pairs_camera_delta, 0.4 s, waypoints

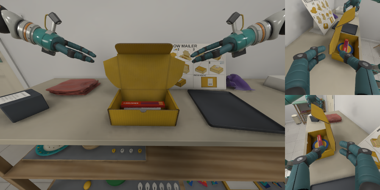R 206 -139 357, -86 29 43, 28 -45 85, 35, tips 0 -27 145, 12 26 147, -12 26 147. L -202 -140 362, 85 30 43, 27 45 -85, 36, tips 0 27 145, 12 -26 147, -12 -26 146. Base. Head 0 28. Camera 1059, 0 -88 -47

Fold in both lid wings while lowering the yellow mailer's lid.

R: position x=-14 y=+4 z=+9 rotation rx=+0.1 ry=+0.9 rz=-0.1 grip=-21 thumb thumb_x=+0 thumb_y=+9 thumb_z=-3 index index_x=+0 index_y=-7 index_z=-2 middle middle_x=+0 middle_y=-7 middle_z=-2 | L: position x=+17 y=+4 z=+10 rotation rx=+0.1 ry=+0.0 rz=+0.0 grip=-11 thumb thumb_x=+0 thumb_y=-7 thumb_z=-1 index index_x=+0 index_y=+7 index_z=-1 middle middle_x=+0 middle_y=+6 middle_z=-1 | base forward=+0 left=+0 turn_left=+0.0
